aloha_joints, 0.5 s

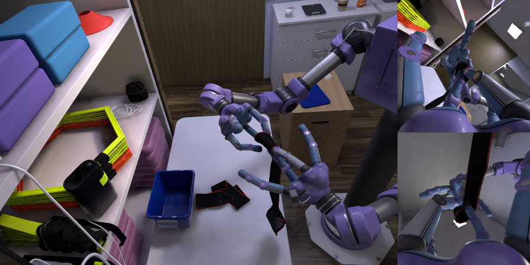R joints 47 15 75 139 -121 -71, 678 -123 505, 0 99 -14, -82 8 57, 14, tips 0 -17 179, 146 0 158, 0 17 179, -146 0 157. L joints 44 -6 74 124 -101 157, 689 -59 533, 0 -98 18, 15 17 97, 0, tips 0 9 183, 115 0 177, 0 -8 183, -116 0 177. Camera 1078 303 1140, -30 -66 -69, -83 54 -15
[0.763, -0.106, 1.287, 2.166, -1.755, 2.737, 0.00, 0.000, 0.009, 0.183, 0.115, 0.000, 0.177, 0.000, -0.008, 0.183, -0.116, 0.000, 0.177, 0.822, 0.258, 1.309, 2.431, -2.119, -1.241, 0.07, 0.000, -0.017, 0.179, 0.146, 0.000, 0.158, 0.000, 0.017, 0.179, -0.146, 0.000, 0.157]

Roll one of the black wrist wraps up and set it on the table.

[0.763, -0.106, 1.287, 2.166, -1.754, 2.737, 0.00, 0.000, -0.006, 0.175, 0.115, 0.000, 0.177, 0.000, 0.010, 0.174, -0.116, 0.000, 0.177, 0.822, 0.259, 1.308, 2.432, -2.120, -1.241, 0.06, 0.000, -0.014, 0.179, 0.146, 0.000, 0.158, 0.000, 0.014, 0.179, -0.145, 0.000, 0.158]
